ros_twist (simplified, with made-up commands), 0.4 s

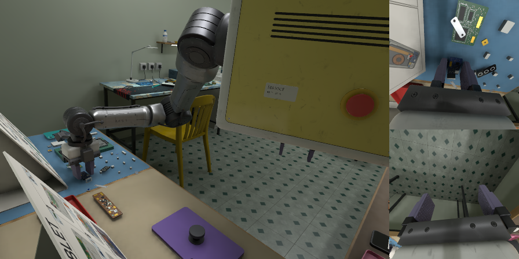R 447 -35 908, 0 0 -100, 0 -100 0, 94. L -17 587 872, 0 0 -100, 96 -29 0, 30. Base. Camera -499 28 1310, 87 34 -37, 40 -91 9

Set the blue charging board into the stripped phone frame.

right_twist: {linear: {x: 0.000, y: 0.000, z: 0.000}, angular: {x: 0.00, y: 0.00, z: 0.00}}
right_gripper: {position: 0.094}
left_twist: {linear: {x: 0.000, y: 0.000, z: -0.009}, angular: {x: 0.00, y: 0.00, z: 0.00}}
left_gripper: {position: 0.030}
cmd_vel: {linear: {x: 0.000, y: 0.000}, angular: {z: 0.000}}
